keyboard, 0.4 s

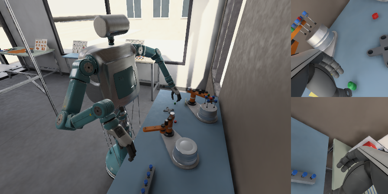R -100 538 408, 0 100 0, 70 0 -72, 59, tips 15 10 124, 21 84 125, 4 84 126. L 285 796 1218, 0 100 0, -72 0 69, 38, tips 15 -20 124, 21 -73 125, 4 -73 125. Base. Camera 852, -1 53 85, 100 3 0

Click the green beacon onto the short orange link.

L> f18 x8 thumb 0 -4 0 index 0 4 0 middle 0 4 0
